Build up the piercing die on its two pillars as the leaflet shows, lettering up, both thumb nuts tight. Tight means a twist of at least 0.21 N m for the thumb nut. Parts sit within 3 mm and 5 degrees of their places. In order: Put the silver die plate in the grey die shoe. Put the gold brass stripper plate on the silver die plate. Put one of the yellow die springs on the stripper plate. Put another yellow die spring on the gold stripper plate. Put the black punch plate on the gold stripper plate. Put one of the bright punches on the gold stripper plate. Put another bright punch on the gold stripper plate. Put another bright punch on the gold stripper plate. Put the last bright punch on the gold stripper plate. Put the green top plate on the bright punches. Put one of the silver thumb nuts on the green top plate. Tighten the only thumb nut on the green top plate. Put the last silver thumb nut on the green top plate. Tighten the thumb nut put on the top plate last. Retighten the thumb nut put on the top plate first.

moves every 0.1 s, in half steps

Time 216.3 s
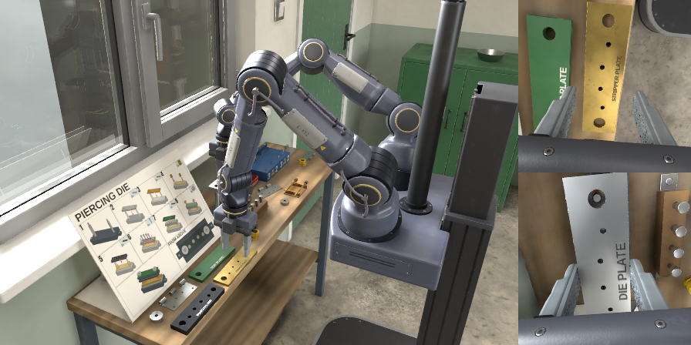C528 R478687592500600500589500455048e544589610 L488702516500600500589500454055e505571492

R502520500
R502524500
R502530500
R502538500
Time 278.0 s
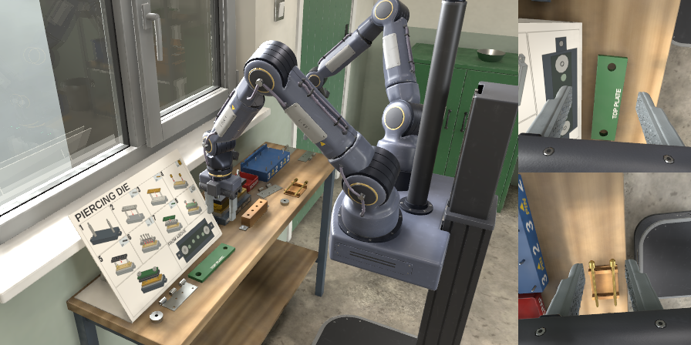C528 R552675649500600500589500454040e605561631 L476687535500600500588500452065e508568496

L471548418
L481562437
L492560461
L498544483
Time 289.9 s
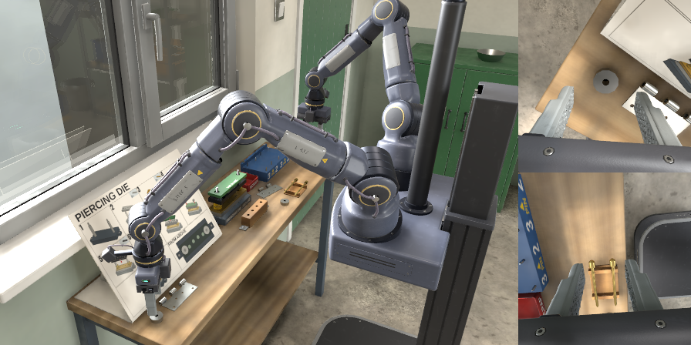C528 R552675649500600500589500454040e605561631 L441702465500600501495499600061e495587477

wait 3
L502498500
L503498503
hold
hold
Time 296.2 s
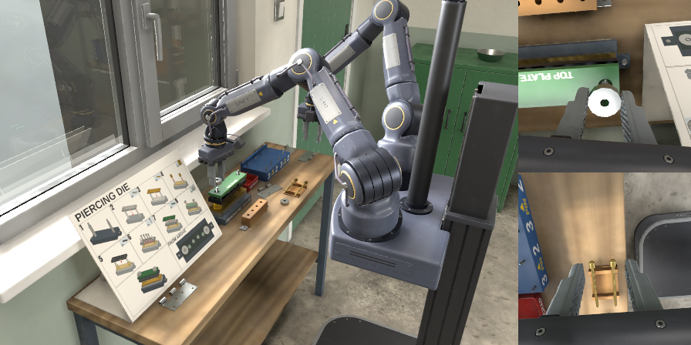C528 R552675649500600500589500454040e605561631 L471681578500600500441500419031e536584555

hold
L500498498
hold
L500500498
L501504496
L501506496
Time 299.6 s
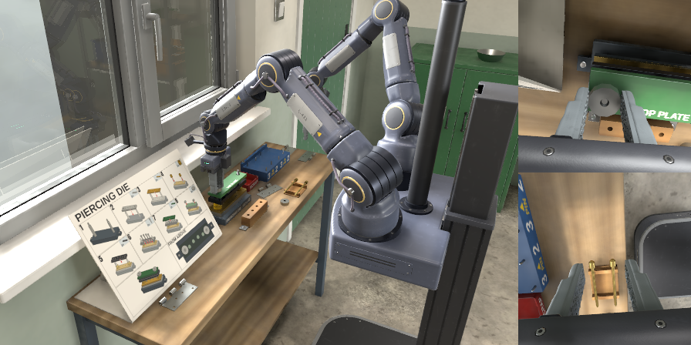C528 R552675649500600500589500454040e605561631 L471687577500600500551500586031e515579535

L502500500502614500500
L502500500500614500500
L502500500500614500500
L502500500502614498500e478510477
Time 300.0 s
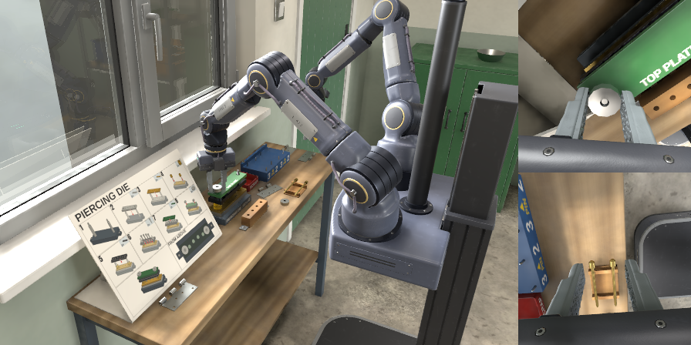C528 R552675649500600500589500454040e605561631 L470687577500600500598500520031e509580529

L502500500502614500500
L502500500500614500500
L502500500500614500500
L502498500500612500500
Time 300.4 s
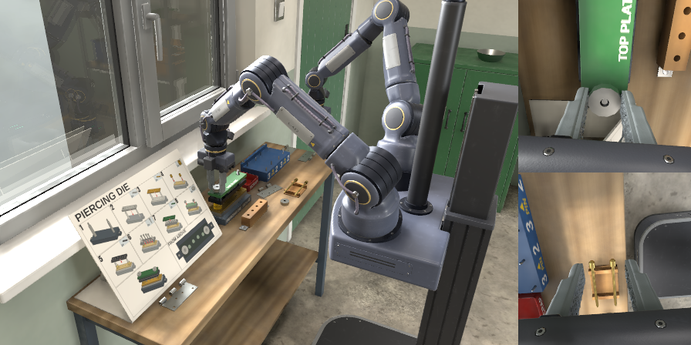C528 R552675649500600500589500454040e605561631 L470687577500600500580500440031e505582524

L502498500500612500500
L502498500500614498500
L502498500500616498500
L502498500500614500500
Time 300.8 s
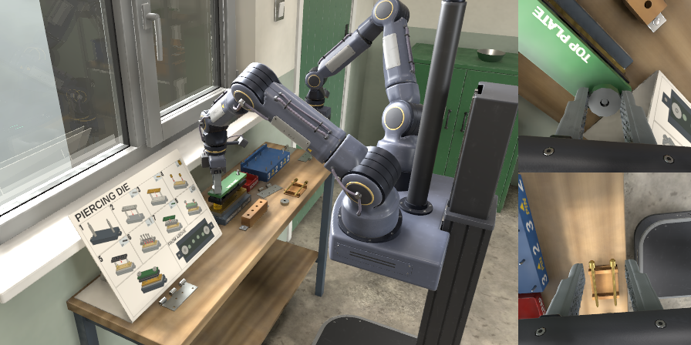C528 R552675649500600500589500454040e605561631 L470687577500600500510500401031e501585519

L502498500500614500500
L502498500500606500500
L502498500500568500500
L502498500500526500500
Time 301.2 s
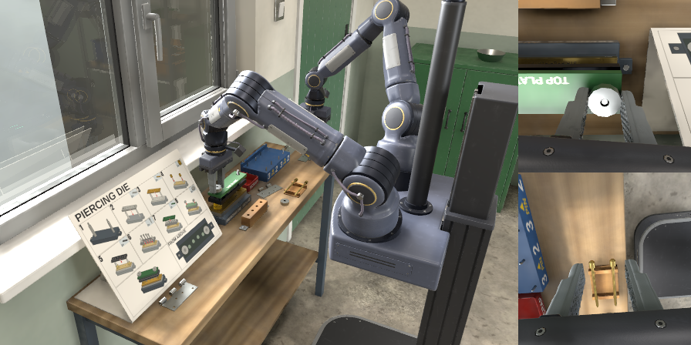C528 R552675649500600500589500454040e605561631 L470687577500600500444500417031e497588515

hold
hold
L502498500500494500511
L502498500500480500500
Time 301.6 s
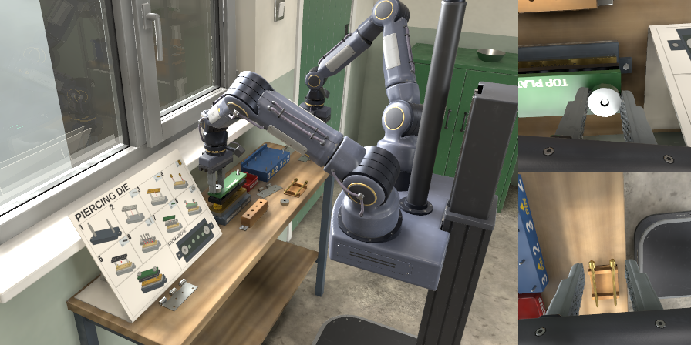C528 R552675649500600500589500454040e605561631 L470687577500600500442500418031e497589515

L502498500500444500500
L502498500500408500500
L500498498500390500500
L500498498502390500500
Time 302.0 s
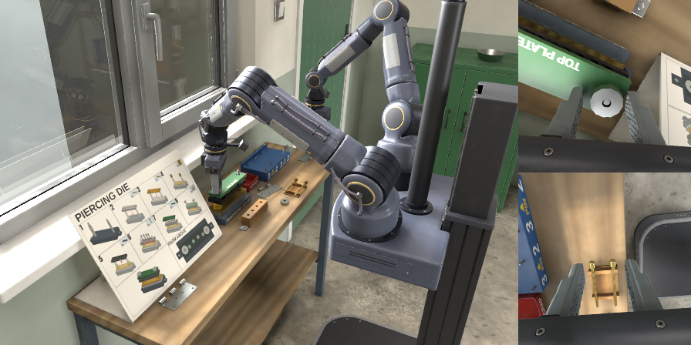C528 R552675649500600500589500454040e605561631 L470687578500600500498500400042e500586518

L501498496500390500500
L501500496500390500500
L500500498500390500500
L502498498500390500500
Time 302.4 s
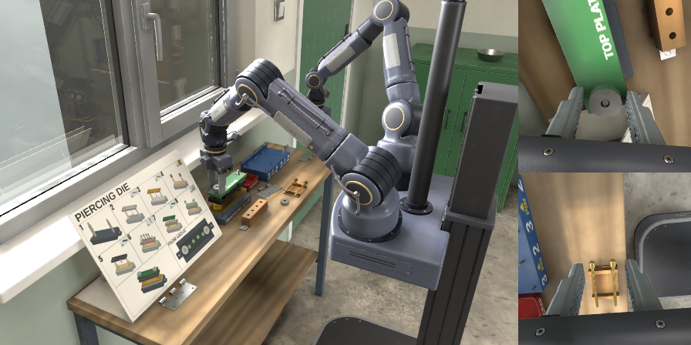C528 R552675649500600500589500454040e605561631 L470687578500600500565500424042e504583523

L502498498500388500500
L502498498500390500500
L500498498500390500500
L500498498500390500500
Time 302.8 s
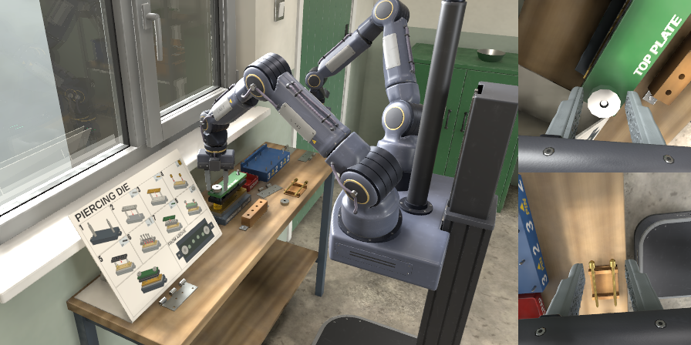C528 R552675649500600500589500454040e605561631 L470687578500600500600500507042e509581528

L500500498500390500500
L500500498500390500500
L500498498500390500500
L502498498500390500500
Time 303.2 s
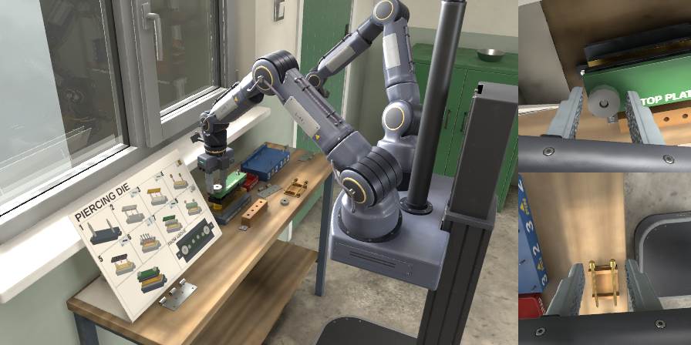C528 R552675649500600500589500454040e605561631 L470687578500600500562500578042e514580534

L502498498500390500500
L500498498500388500500e528502533
L501498496502388500500
L500498498502390500500
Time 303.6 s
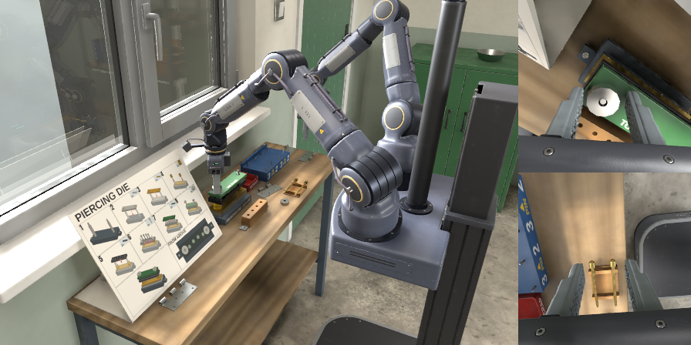C528 R552675649500600500589500454040e605561631 L471687578500600500483500599042e520579540

L500500498500392500500
L500500498500388500500
L502498498500390500500
L503498497500388500500
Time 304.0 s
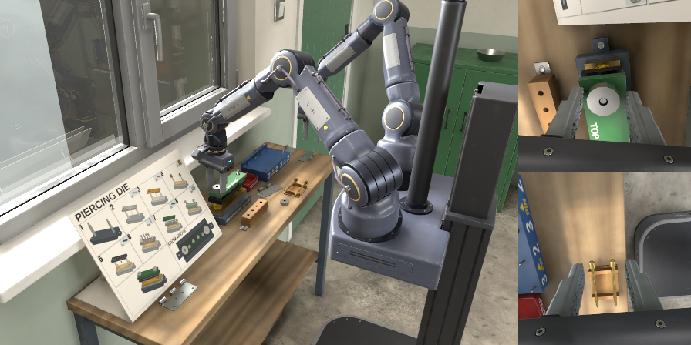C528 R552675649500600500589500454040e605561631 L471687578500600500416500555042e525581546

L501498496500390500500
L501500496500390500500
L500500498500390500500
L500498498500392500500
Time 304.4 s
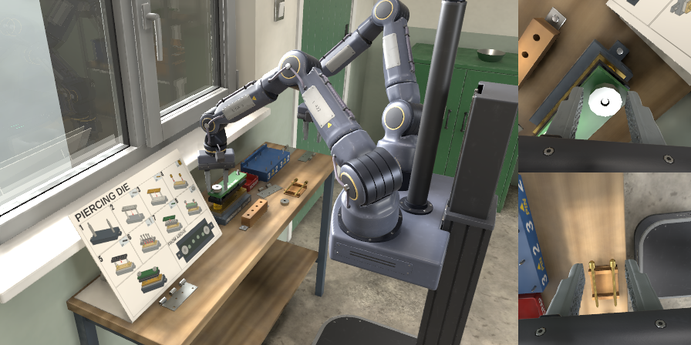C528 R552675649500600500589500454040e605561631 L471687578500600500401500485042e530584552

L500498498500390500500e524524530
L500500498500398502500
L502498498500438502500
L500498498502478500500
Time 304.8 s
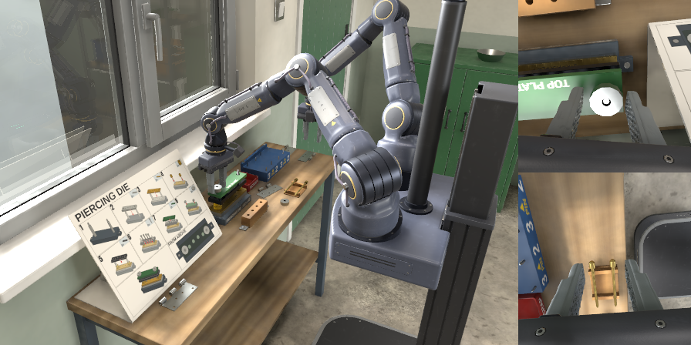C528 R552675649500600500589500454040e605561631 L471687578500600500440500420042e535588557

hold
L501500496500500500500
hold
hold
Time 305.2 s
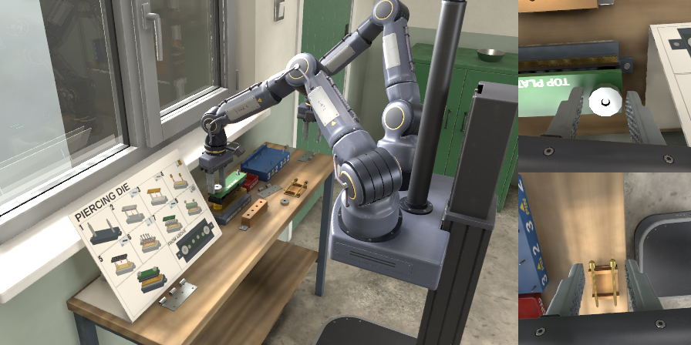C528 R552675649500600500589500454040e605561631 L471687578500600500442500419042e535588557

hold
hold
hold
L501500496
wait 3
L501498496500506500460
L501498496500520500460
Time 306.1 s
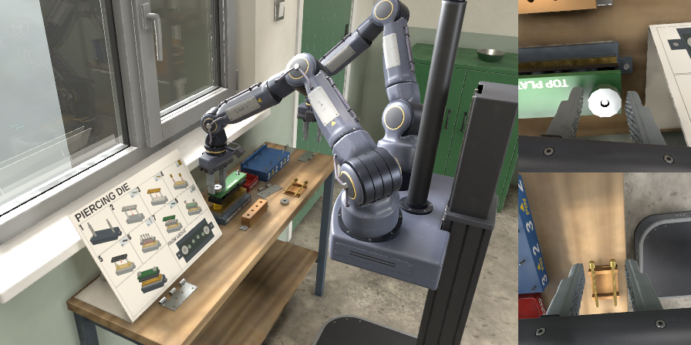C528 R552675649500600500589500454040e605561631 L471687577500600500441500419042e535588557

L500498498500556500460
L500498498500590500462
L500498498500606500500
L500498498500610500500
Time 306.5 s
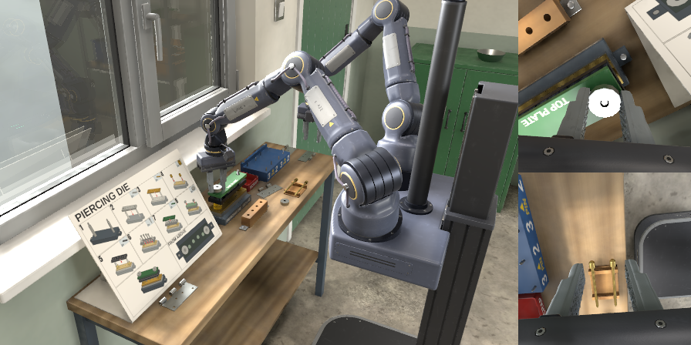C528 R552675649500600500589500454040e605561631 L470687577500600500406500465029e531585553

L500498498500612500500
L500498498500610500500
L500498498500610498500
L500498498500608500500
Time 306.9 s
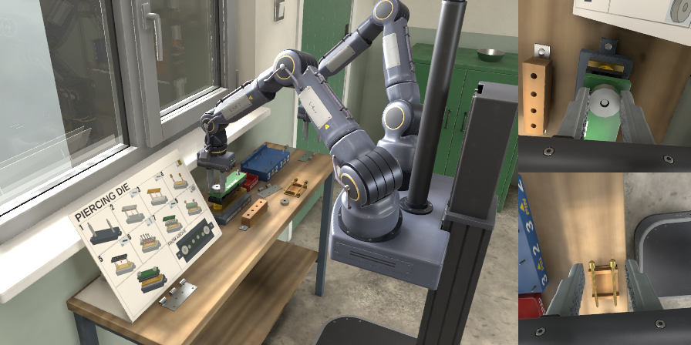C528 R552675649500600500589500454040e605561631 L470687577500600500412500547029e526581547

L500498498500608500500
L500498498500612498500
L501498496500610500500
L501498496500610500500e478498477
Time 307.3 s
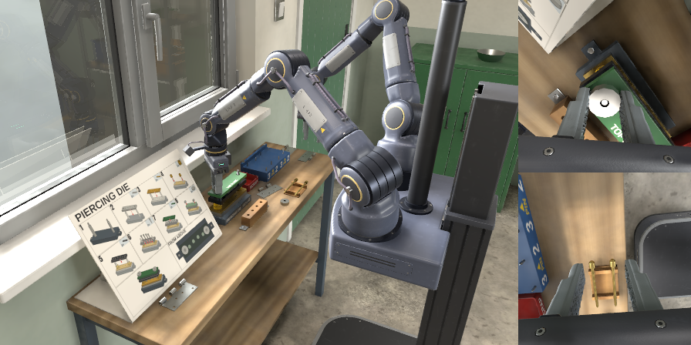C528 R552675649500600500589500454040e605561631 L470687577500600500474500597029e520579541

L501498496500610500500
L501498496500612500500
L501498496500608500500
L501498496500608500500
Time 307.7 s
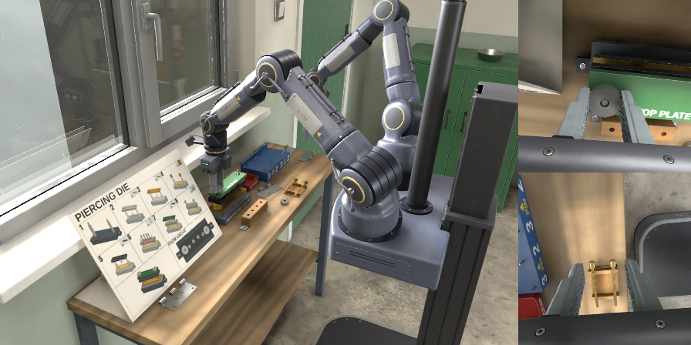C528 R552675649500600500589500454040e605561631 L470687577500600500553500585029e515579535

L501498496500612500500
L501498496500612500500
L501498496500612500500
L501498496500612500500
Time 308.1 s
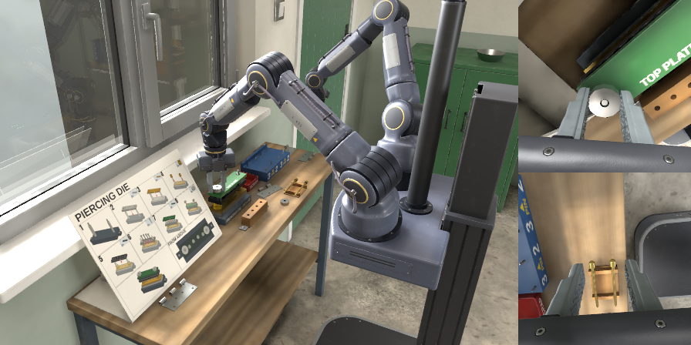C528 R552675649500600500589500454040e605561631 L470688577500600500599500517029e509580529

L501498496500608500500
L501498496500608500500
L501498496500610502500
L501498496500610500500
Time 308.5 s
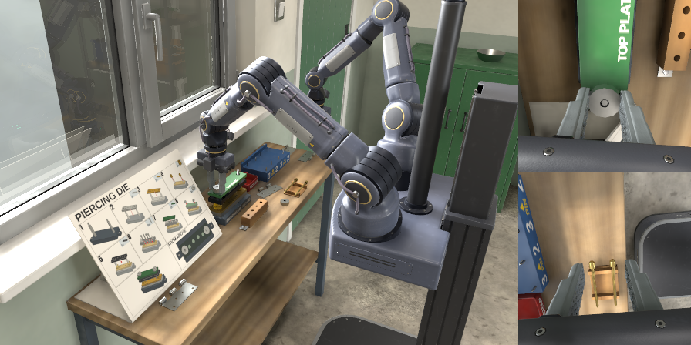C528 R552675649500600500589500454040e605561631 L470688577500600500579500439029e504583523

L501498496500608500500
L501498496500610500500
L501498496500612500500
L501498496500610500500
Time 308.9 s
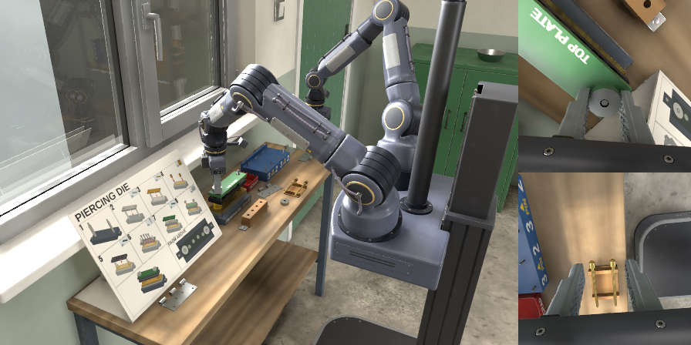C528 R552675649500600500589500454040e605561631 L471688577500600500509500400029e500586518

L501498496500610500500
L501498496500604500500
L500498498500566500500
hold
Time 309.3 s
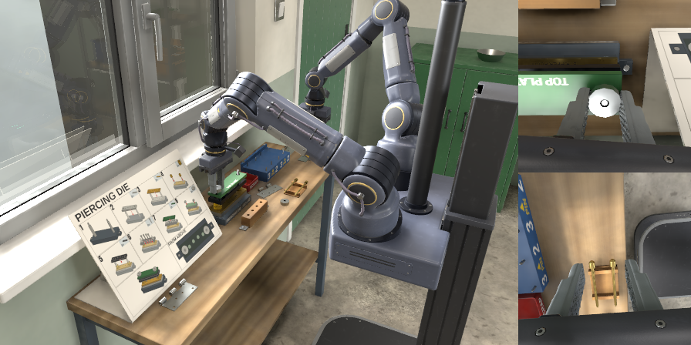C528 R552675649500600500589500454040e605561631 L470688577500600500444500417029e497589515

hold
hold
L501498496500492500513
L501498496500480500500
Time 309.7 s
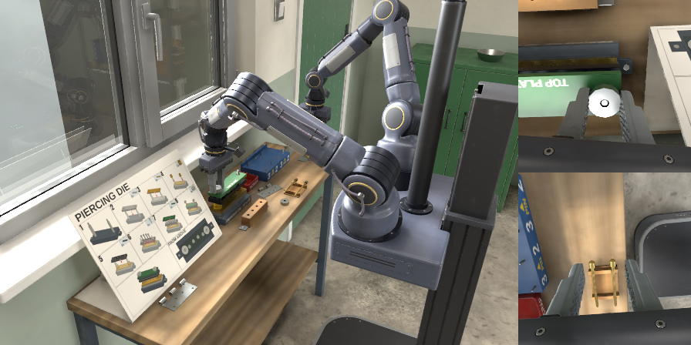C528 R552675649500600500589500454040e605561631 L470688577500600500444500417029e497589515

L501498496500444500500
L501498496500408500500
L502498500500392500500
L502498500500392500500
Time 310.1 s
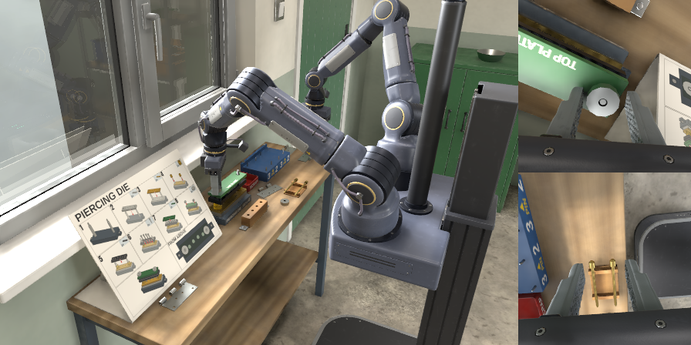C528 R552675649500600500589500454040e605561631 L470688577500600500500500400042e499586518

L502498498500392500500
L502498498500390500500
L502500498500390500500
L500500498500388500500e524486530
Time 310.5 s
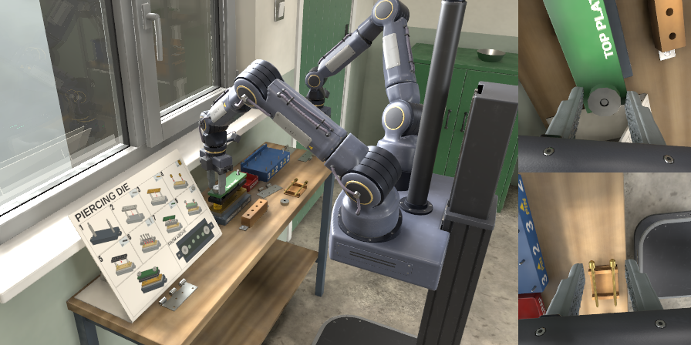C528 R552675649500600500589500454040e605561631 L470688577500600500574500432042e503583522

L500498498500390500500
L502498498500392500500
L500500498500390500500
L501498496500390500500
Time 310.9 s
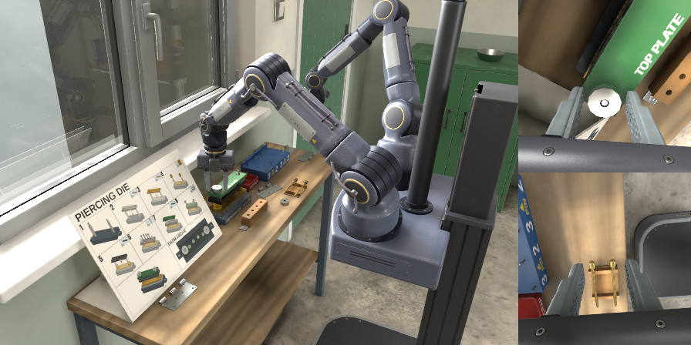C528 R552675649500600500589500454040e605561631 L470688577500600500600500508042e509581528

L502498498500388500500
L502498498500388500500
L500498498500392500500
L500498498500392500500
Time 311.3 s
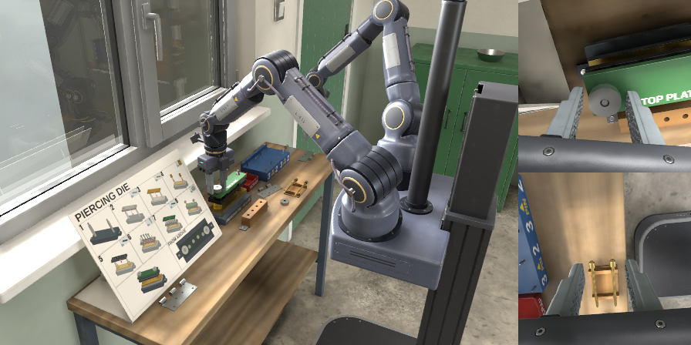C528 R552675649500600500589500454040e605561631 L470688577500600500562500578042e514579534

L500498498500388500500
L501500496500390500500
L501500496500388500500
L502498498500388500500
